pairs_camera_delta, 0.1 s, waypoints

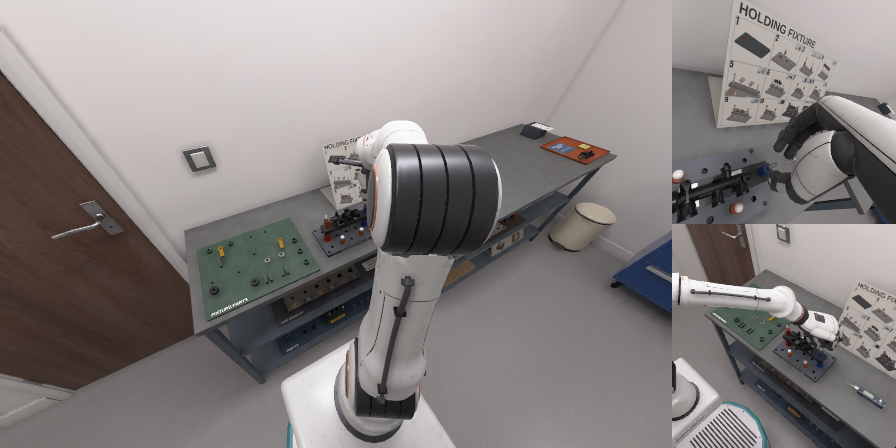R 120 -108 866, 1 71 71, 26 -68 68, 30, tips 21 41 176, 33 92 178, 9 92 178, -14 57 93, -30 56 83. Base. Head -28 45. Camera 703, 0 -71 -70

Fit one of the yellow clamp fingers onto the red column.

position x=+0 y=-20 z=-20 rotation rx=-0.3 ry=+0.3 rz=-0.5 thumb thumb_x=+0 thumb_y=-1 thumb_z=+0 index index_x=+0 index_y=+1 index_z=+0 middle middle_x=+0 middle_y=+0 middle_z=+0 little little_x=+0 little_y=-1 little_z=+2 | base forward=+0 left=+0 turn_left=+0.0 | head pan=+0.1 tilt=+0.0
